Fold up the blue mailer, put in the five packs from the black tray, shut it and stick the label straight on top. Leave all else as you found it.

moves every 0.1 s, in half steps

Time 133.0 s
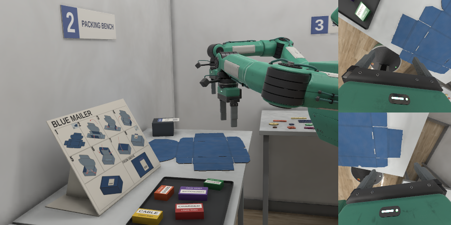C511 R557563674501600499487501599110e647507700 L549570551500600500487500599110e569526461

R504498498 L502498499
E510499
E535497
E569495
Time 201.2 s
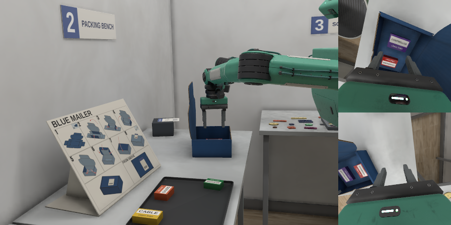C511 R557579677483598503533503594050e635534738 L544587605499600501400500497067e566518514

L485502368500472500500
L483502368500472500500
L479502370500472500500
L467502372500472500500
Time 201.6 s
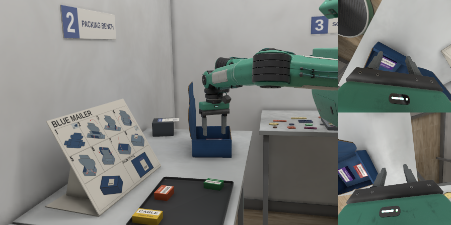C511 R557579677483598503533503594050e636534738 L539588577499600501403499476067e571518489

L455504376502472502500e536506414
L446506380504472504500e538508420
L440506384506472506500e536510432
L436506384506470506500e536514438
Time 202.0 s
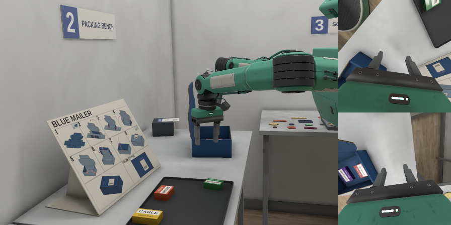C511 R557579677483598503533503594050e636534738 L528589551496600504410498456067e580520470

L438506386506470506500e534516446
L438506384504472506500e530514456
L438506384504472506500e526512464
L438504386506470506500e522514470
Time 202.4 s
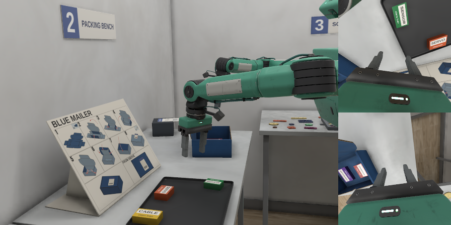C511 R557579677483598503533503594050e636534738 L514591526491599507422497437067e587523459

L438504386506470506500e518516476
L438506384506472508500e514512482
L438506384504472508500e510514488
L438504384504470506500e500518498
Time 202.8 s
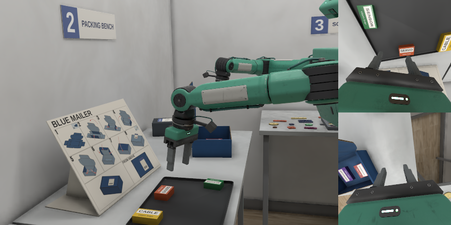C511 R557579677483598503533503594050e636534738 L499592500485598508438497422067e591525454

L438506388506470506500e494518506
L436506388506472506500e486520516
L436504386504472506500e476518528
L440504390504472508500
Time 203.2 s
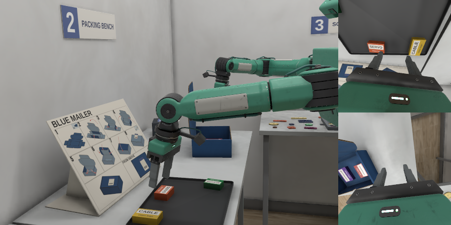C511 R557579677483598503533503594050e636533738 L487594479481598509454499411067e589529457

L442504396504472508500
L464502434502482504500
L488500480500494502500
hold
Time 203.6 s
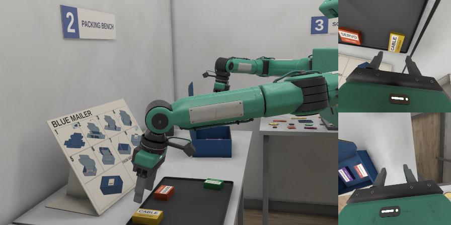C511 R557579677483598503533503594050e636534738 L477595461476597509469501405067e583533463

hold
hold
hold
L502498504
L504498506
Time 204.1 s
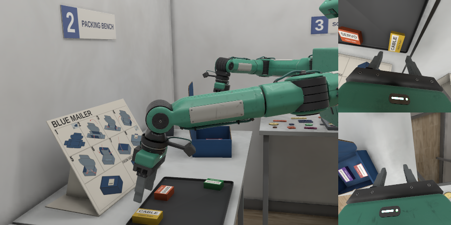C511 R557579677483598503533503594050e636534738 L477595461475597508469500405067e583532463

hold
hold
L514536498500502500500
L522572496500504500500
